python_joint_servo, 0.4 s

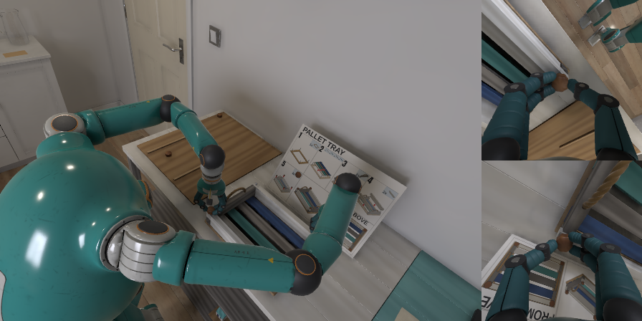R joints 82 70 -50 71 -96 96 78, 578 -406 906, -1 -1 -100, -51 86 -1, 15, tips 0 -15 144, 12 18 146, -12 18 146. L joints 109 23 -73 104 -91 91 -122, 353 -90 905, 0 0 -100, -71 71 0, 16, tips 0 16 145, 12 -16 146, -12 -17 146. Torso joints 428. Base. Camera -51 -575 1683, 55 51 -66, 74 -67 10
right.servo_j([1.438, 1.219, -0.877, 1.245, -1.678, 1.684, 1.368])
right.gripper.move(0.015)
right.move_thumb(0.000, -0.015, 0.144)
right.move_index(0.012, 0.018, 0.146)
right.move_middle(-0.012, 0.018, 0.146)
left.servo_j([1.898, 0.405, -1.270, 1.808, -1.580, 1.588, -2.126])
left.gripper.move(0.016)
left.move_thumb(0.000, 0.016, 0.145)
left.move_index(0.012, -0.016, 0.146)
left.move_middle(-0.012, -0.017, 0.146)
torso.move(0.428)
base.move(0.000, 0.000, 0.000)

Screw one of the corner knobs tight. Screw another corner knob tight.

right.servo_j([1.438, 1.219, -0.877, 1.247, -1.679, 1.683, 1.368])
right.gripper.move(0.001)
right.move_thumb(0.000, 0.009, 0.133)
right.move_index(0.012, -0.002, 0.138)
right.move_middle(-0.012, 0.000, 0.139)
left.servo_j([1.898, 0.404, -1.270, 1.805, -1.572, 1.594, -2.280])
left.gripper.move(0.001)
left.move_thumb(0.000, -0.009, 0.132)
left.move_index(0.012, 0.004, 0.137)
left.move_middle(-0.012, 0.002, 0.138)
